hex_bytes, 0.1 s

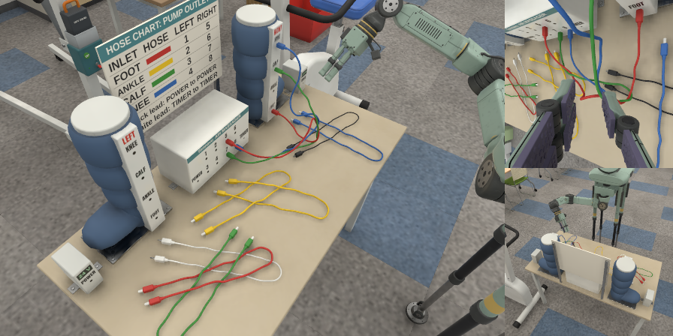R 251 642 948, -59 75 -28, 46 60 65, 27. Base. Camera 913, 1 76 65, 100 -2 0

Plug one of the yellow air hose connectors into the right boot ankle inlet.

7B478E88D7C27C17A6C64800800800
